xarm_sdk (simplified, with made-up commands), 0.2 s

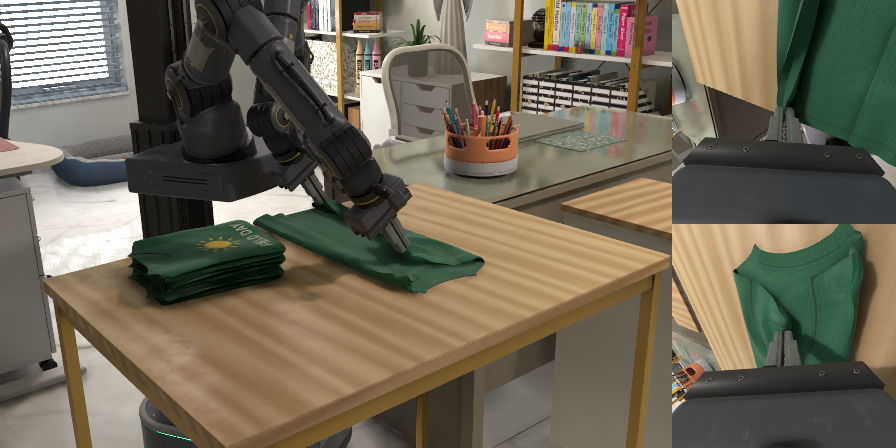R 545 -349 44, 27 47 -84, -42 -73 -54, 2. L 277 -99 34, 27 46 -85, -42 -74 -53, 4. Base. Camera 958 -1603 531, -37 87 -32, 92 38 -3
right.set_servo_cartesian([544.9, -348.9, 43.9, -147.4, 0.1, -29.9])
right.set_gripper_position(16)
left.set_servo_cartesian([276.9, -99.5, 34.5, -148.1, -0.3, -30.0])
left.set_gripper_position(27)
base.move(0.0, 0.0, 0.0)

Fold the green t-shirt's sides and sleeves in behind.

right.set_servo_cartesian([542.6, -353.3, 36.6, -146.3, 0.0, -29.9])
right.set_gripper_position(0)
left.set_servo_cartesian([276.8, -99.5, 34.5, -148.0, -0.1, -30.0])
left.set_gripper_position(37)
base.move(-0.1, -0.2, 0.0)
